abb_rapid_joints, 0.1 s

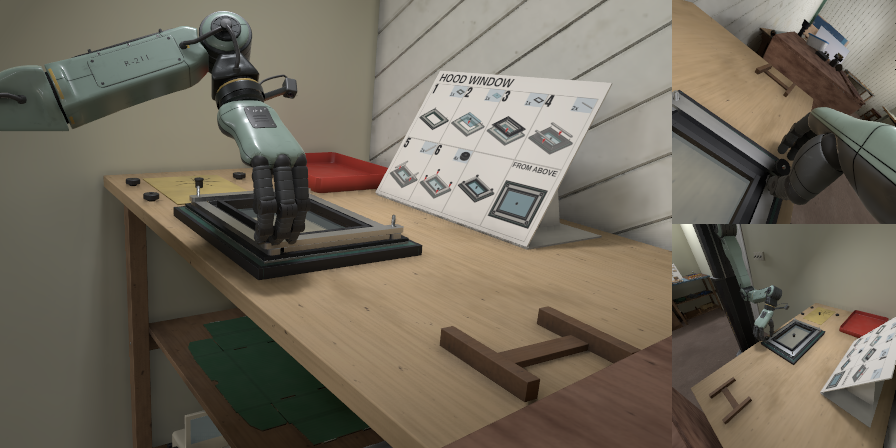R joints 3 8 102 -38 -101 74, 537 -143 62, 1 0 -100, 6 -100 0, 40, tips 20 26 149, 28 86 150, 5 86 150, -16 86 145. Torso joints 716. Base. Camera 216 -880 283, 47 84 -26, 88 -48 5
MoveAbsJ [2.8,7.9,101.5,-37.7,-101.1,73.6], vmax, fine, tool0;
g_MoveTo 40.4;
Set_thumb [20.2,26.3,148.8];
Set_index [27.7,85.7,150.2];
Set_middle [4.8,85.9,149.6];
Set_ring [-16.3,86.1,145.4];
Set_torso [716.4];
Set_base [0.0,0.0,0.0];

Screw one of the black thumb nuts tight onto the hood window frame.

MoveAbsJ [3.2,7.0,102.6,-37.0,-99.9,70.9], vmax, fine, tool0;
g_MoveTo 40.1;
Set_thumb [20.0,26.6,149.0];
Set_index [27.6,85.4,150.3];
Set_middle [4.9,86.4,149.7];
Set_ring [-16.2,85.8,145.4];
